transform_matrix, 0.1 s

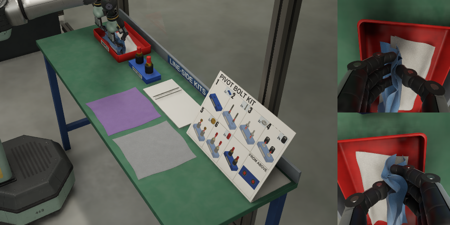R 635 -105 74, 18 0 -98, -98 3 -18, 0, tips 0 -8 143, 23 4 144, 0 9 148, -23 2 144. L 641 73 73, 17 0 -99, 99 -1 17, 2, tips 0 12 144, 23 -5 145, 0 -8 147, -23 -2 145. Base. Camera -166 -1887 1224, 40 65 -64, 85 -52 0
right matrix: -0.025 -0.983 0.182 0.635 -1.000 0.025 0.000 -0.105 -0.004 -0.182 -0.983 0.074; gripper: 0.000; thumb: 0.000 -0.008 0.143; index: 0.023 0.004 0.144; middle: 0.000 0.009 0.148; ring: -0.023 0.002 0.144
left matrix: 0.007 0.985 0.171 0.641 1.000 -0.007 -0.002 0.073 -0.001 0.171 -0.985 0.073; gripper: 0.002; thumb: 0.000 0.012 0.144; index: 0.023 -0.005 0.145; middle: 0.000 -0.008 0.147; ring: -0.023 -0.002 0.145
base: 0.000 0.000 0.000

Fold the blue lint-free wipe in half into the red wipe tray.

right matrix: -0.026 -0.983 0.180 0.614 -1.000 0.026 0.000 -0.104 -0.005 -0.180 -0.984 0.075; thumb: 0.000 0.002 0.138; index: 0.023 0.004 0.143; middle: 0.000 -0.004 0.142; ring: -0.023 0.001 0.143
left matrix: 0.007 0.986 0.168 0.620 1.000 -0.007 -0.002 0.073 -0.001 0.168 -0.986 0.075; gripper: 0.000; thumb: 0.000 0.000 0.138; index: 0.023 -0.001 0.143; middle: 0.000 0.002 0.143; ring: -0.023 0.001 0.143
